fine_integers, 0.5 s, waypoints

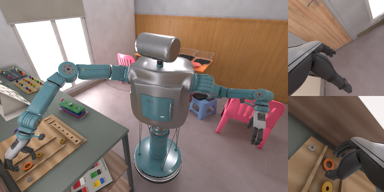R 651 -514 46, 0 0 -100, 91 -42 0, 53, tips 15 13 125, 24 80 125, 7 81 125. L 145 540 49, 0 0 -100, -100 0 0, 96, tips 15 12 123, 21 -106 124, 4 -106 125. Base. Camera 837 151 676, -79 -27 -56, -31 95 -1
65053,-51363,4590,26436,16963,34,5300,1478,1258,12455,2410,8041,12547,652,8077,12526,14465,54029,4926,22213,-22216,2,9600,1518,1199,12309,2120,-10566,12424,410,-10619,12530,0,0,0

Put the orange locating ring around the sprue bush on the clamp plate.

65033,-51455,2315,26467,16818,-75,5320,1487,1220,12453,2407,8056,12547,648,8082,12521,14468,54027,4958,22212,-22215,1,9600,1518,1199,12309,2120,-10566,12424,410,-10619,12530,-5,-24,0
